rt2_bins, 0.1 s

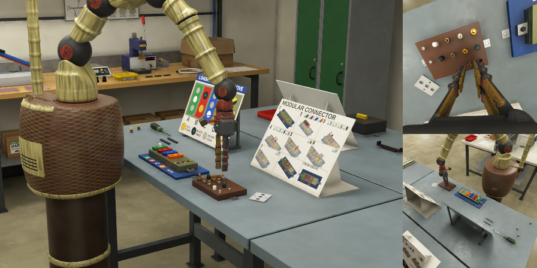R 290 -541 80, 0 1 -100, 49 87 1, 21. Base. Camera -1179 -1857 725, 69 67 -26, 70 -72 0

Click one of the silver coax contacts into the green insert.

0 128 128 128 128 128 128 214 128 128 128
